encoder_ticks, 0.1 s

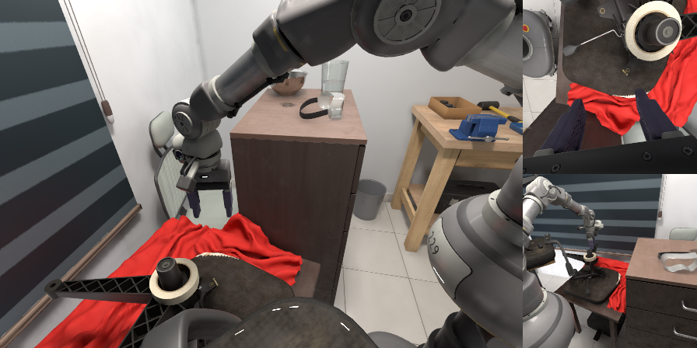R joints -15 60 -25 70 27 55 62, 649 12 1065, 1 0 -100, 97 23 1, 64. Torso joints 314. Camera 426 416 1434, 21 -82 -53, -97 -22 -4
1880,2732,1760,2846,2358,2672,2755,64,314

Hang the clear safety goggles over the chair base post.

1911,2648,1746,2930,2338,2681,2695,71,314
